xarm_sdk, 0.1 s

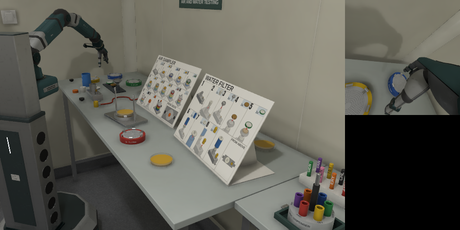R 808 -14 968, 3 -1 -100, 100 -3 3, 71, tips 15 -12 123, 16 104 124, 6 43 74. Base. Camera -1201 -1058 1412, 90 24 -36, 25 -97 0
arm.set_servo_cartesian([808.5, -14.4, 967.5, 178.1, 0.3, 88.0])
arm.set_gripper_position(628)
arm.move_thumb(14.8, -12.2, 122.9)
arm.move_index(15.6, 104.0, 124.3)
arm.move_middle(6.1, 43.4, 74.1)
base.move(0.0, 0.0, 0.0)

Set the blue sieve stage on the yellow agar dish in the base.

arm.set_servo_cartesian([807.9, -14.9, 967.9, 178.0, 0.1, 88.1])
arm.set_gripper_position(629)
arm.move_thumb(14.9, -12.8, 122.4)
arm.move_index(15.6, 105.7, 124.1)
arm.move_middle(6.2, 43.5, 73.5)
base.move(31.0, -1.0, -3.9)
